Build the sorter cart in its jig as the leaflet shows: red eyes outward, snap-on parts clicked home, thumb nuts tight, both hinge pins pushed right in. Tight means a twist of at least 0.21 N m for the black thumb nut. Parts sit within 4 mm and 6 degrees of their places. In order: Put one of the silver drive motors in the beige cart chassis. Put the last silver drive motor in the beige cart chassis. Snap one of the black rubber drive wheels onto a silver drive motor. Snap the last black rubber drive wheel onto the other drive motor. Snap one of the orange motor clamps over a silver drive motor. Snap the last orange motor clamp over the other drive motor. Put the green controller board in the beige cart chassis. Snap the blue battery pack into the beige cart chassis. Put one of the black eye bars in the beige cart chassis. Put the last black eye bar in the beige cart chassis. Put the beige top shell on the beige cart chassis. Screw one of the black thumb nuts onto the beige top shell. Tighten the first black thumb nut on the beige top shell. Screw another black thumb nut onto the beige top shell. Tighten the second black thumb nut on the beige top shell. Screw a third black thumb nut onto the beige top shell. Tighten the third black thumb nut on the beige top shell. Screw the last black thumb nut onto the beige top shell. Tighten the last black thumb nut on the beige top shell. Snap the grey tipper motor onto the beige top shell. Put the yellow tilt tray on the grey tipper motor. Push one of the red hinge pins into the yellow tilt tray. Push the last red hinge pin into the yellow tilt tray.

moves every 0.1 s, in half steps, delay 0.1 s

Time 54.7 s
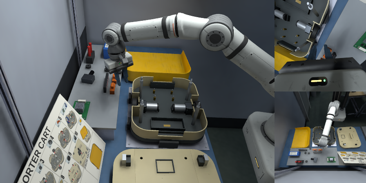C539 R491650449517599499419513444026e567573421

R492472507488420505500
R492474507490422506500
R492476510490422506500
R491476509490420506500
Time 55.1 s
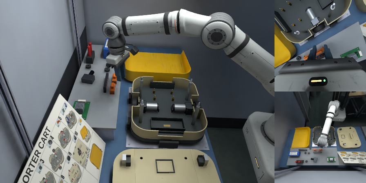C539 R489645451513599499462504407026e568571421

R490476510493420505500
R487476511493420505500
R486478513493420505500
R484486516494420506500
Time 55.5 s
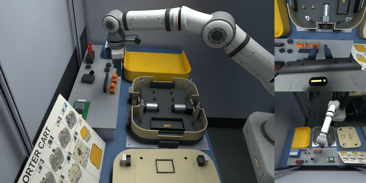C539 R487640453510600499519498402026e569571422

R482494520494420506500
R480504519495420504500
R481518517497420505500
R483530514497420505500
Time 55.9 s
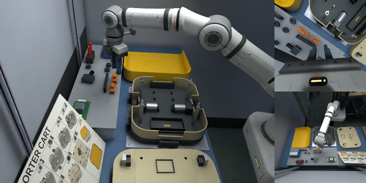C539 R483638456506600499570495428026e567576425

R489536512499422506500
R489546512499424506500
R491552509500432504500
R493554505500452504500
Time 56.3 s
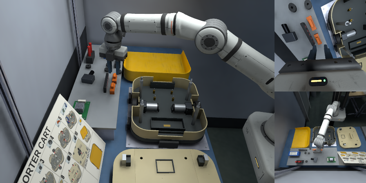C539 R480646459502600500597498477026e566579426

R495548504501472503500
R499530502500488500500
R500510500500496500500
hold
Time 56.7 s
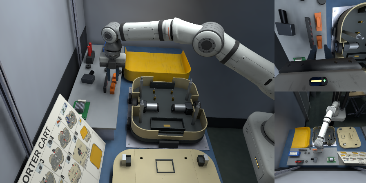C539 R479656460500600500600500502026e565582427

hold
hold
hold
R499512502
R497524501500502500500
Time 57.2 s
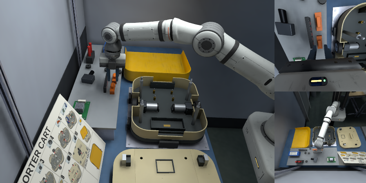C539 R479656460500600500600500502026e565582427

R496534500
R497536498498502499500
R498534499
R500528500
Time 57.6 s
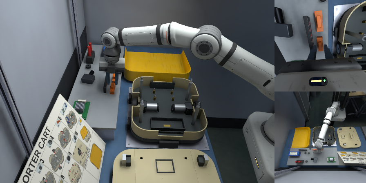C539 R478662460501600499600499501026e563585427

R500516500
hold
hold
hold
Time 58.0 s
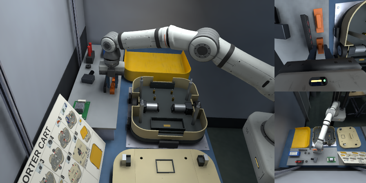C539 R478666460501600499600499501026e563587427

hold
R500500500500500500474
R500502500
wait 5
R503496499
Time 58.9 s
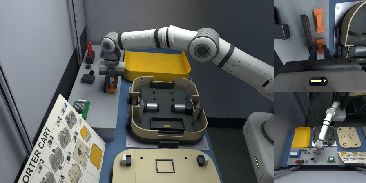C539 R478666460501600499600499501021e563587428

R503476499
R507450499
R527426497
R557418493
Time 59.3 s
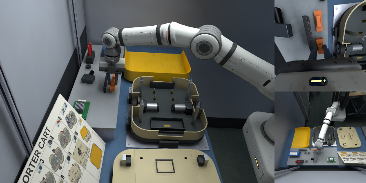C539 R479659460501600499600499501021e564584427

R590428486
R615448482500500500500
R627468482
R630480481
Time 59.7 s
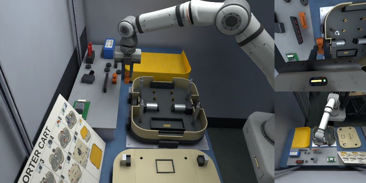C539 R499646457500600499600500500021e577560424

R633490480
R634496481
R633502480
R633508480
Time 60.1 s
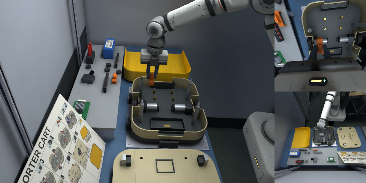C539 R526644453500600499600500500021e597540419

R633516480501498498500
R630524481
R625538481
R616552485
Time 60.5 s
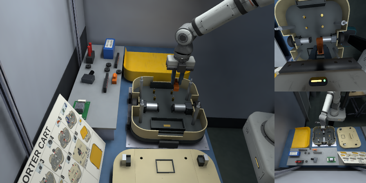C539 R554648449500600500600500501021e614530414

R589568488
R557578493500500500500
R525570496
R508550498
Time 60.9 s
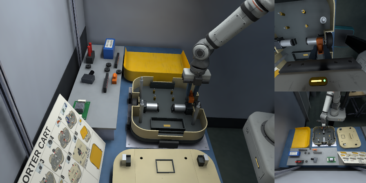C539 R570663446500600500600500501021e618529415

R501526498
R500508500
hold
hold
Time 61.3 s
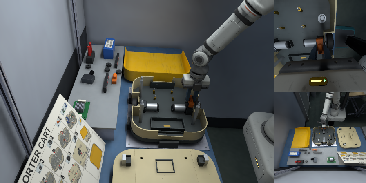C539 R571668446500600500600500501021e613531418

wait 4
R500502500
R501506498498502499500
R501514498
R500520500
